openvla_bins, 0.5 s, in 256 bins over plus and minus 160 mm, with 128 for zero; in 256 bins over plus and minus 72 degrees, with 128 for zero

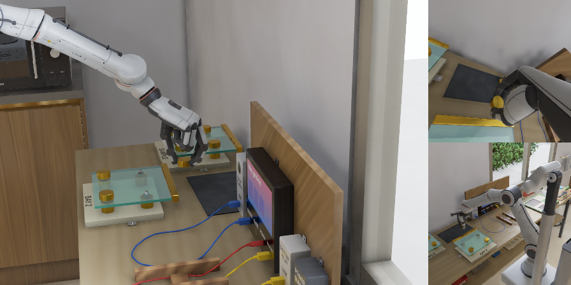R -86 45 1963, 4 94 33, 99 1 -15, 30, tips 21 40 177, 34 90 178, 8 92 178, -14 60 80, -31 60 73. Base. Camera 829, -3 -94 -34

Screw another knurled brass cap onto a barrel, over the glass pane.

34 117 173 128 119 125 28 128 128 128 128 128 128 128 128 128 128 128 128 128 128 128 128 128 128
